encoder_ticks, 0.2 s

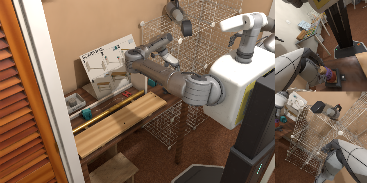R joints 35 139 -81 131 -31 6 137, 356 -512 240, 0 0 -100, 100 0 0, 104, tips 9 -10 133, 25 112 135, 7 113 135, -11 113 131. L joints 83 21 -76 82 120 -77 -80, 536 -95 118, 1 2 -100, 87 49 2, 27, tips 15 -30 134, 26 -73 135, 6 -72 135, -11 -68 132. Torso joints 707. Base. Camera -406 933 1107, 61 -49 -63, -63 -77 -1
2442,3630,1128,3535,1694,2111,3609,104,9,-10,133,25,112,135,7,113,135,-11,113,131,2989,2285,1183,2975,3416,1167,1143,27,15,-30,134,26,-73,135,6,-72,135,-11,-68,132,707,0,0,2048

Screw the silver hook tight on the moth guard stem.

2445,3631,1126,3534,1695,2114,3608,104,9,-10,133,25,112,135,7,113,135,-11,113,131,2989,2384,1132,3134,3343,1420,1464,37,14,-25,134,25,-78,135,6,-78,135,-11,-77,132,706,0,0,2048
